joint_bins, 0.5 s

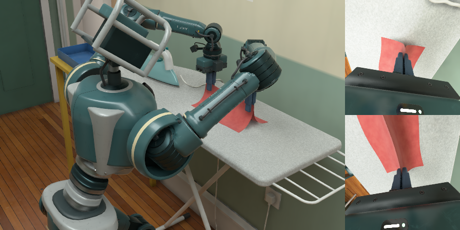R joints 128 15 -123 81 -50 79 -38, 497 -71 146, 0 0 -100, 100 -1 0, 2. L joints 129 25 -124 86 -54 80 -44, 497 140 145, 0 -1 -100, 100 0 0, 2. Torso joints 246. Base. Camera -472 -1015 809, 50 73 -46, 82 -57 0

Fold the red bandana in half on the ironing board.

148 132 132 138 135 135 134 0 147 133 132 137 134 138 133 0 128 128 128 128
